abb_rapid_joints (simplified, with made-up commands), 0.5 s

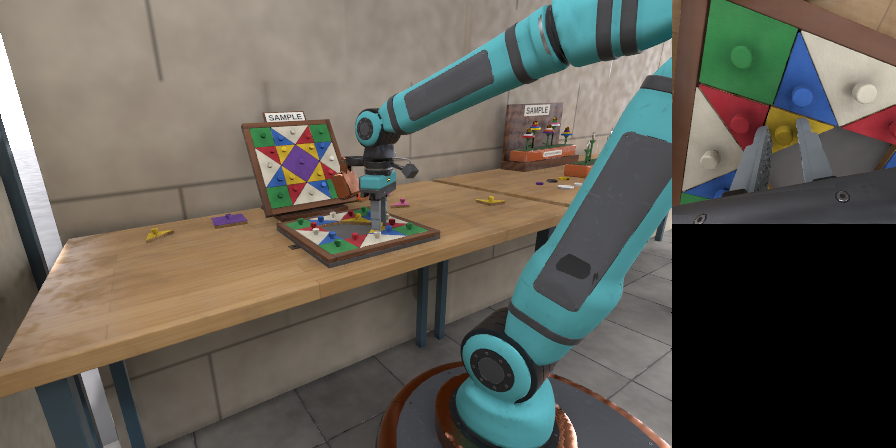R joints -2 -24 134 0 70 -20, 389 12 32, 0 0 -100, -37 93 0, 25. Camera -183 603 286, 75 -60 -29, -63 -77 -4
MoveAbsJ [-2.1,-24.3,134.2,0.0,70.1,-19.9], v10, fine, tool0;
g_MoveTo 24.9;

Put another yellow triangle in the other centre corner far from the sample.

MoveAbsJ [7.5,-25.8,129.7,0.0,76.2,-26.9], v150, fine, tool0;
g_MoveTo 35.9;
